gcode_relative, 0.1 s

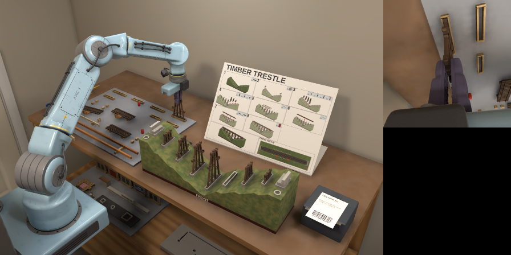R 682 11 100, 1 0 -100, -100 0 -1, 5. Base. Camera -320 -878 851, 64 53 -55, 63 -78 -2

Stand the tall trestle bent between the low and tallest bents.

G91 G1 X-1.3 Y-1.5 Z10.0 A0.0 B0.0 C0.0 S0.0
